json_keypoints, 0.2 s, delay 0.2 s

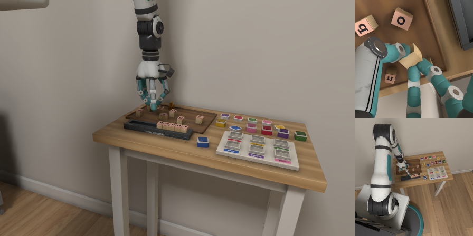R 542 110 69, 2 -2 -100, -60 80 -3, 13, tips 0 -22 146, 112 -36 129, 6 9 147, -6 9 146, -112 -36 129. Base. Camera 18 -550 328, 66 66 -36, 72 -69 4
{"arm": {"points": [539.8, 112.7, 188.7, 551.9, 96.6, 69.2, 532.0, 123.3, 68.3], "thumb": [0.0, -21.9, 146.3], "index": [111.9, -36.5, 129.1], "middle": [6.1, 9.1, 146.7], "ring": [-6.4, 9.0, 146.1], "little": [-111.9, -36.5, 129.1]}, "base": [0.0, 0.0, 0.000]}

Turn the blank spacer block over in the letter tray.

{"arm": {"points": [542.9, 110.9, 188.2, 547.3, 98.1, 68.6, 540.8, 116.9, 68.0], "thumb": [0.0, -10.5, 140.7], "index": [111.5, -36.0, 129.6], "middle": [1.2, 1.7, 142.0], "ring": [-1.4, 1.5, 140.9], "little": [-111.5, -36.0, 129.6]}, "base": [0.1, 0.1, 0.000]}
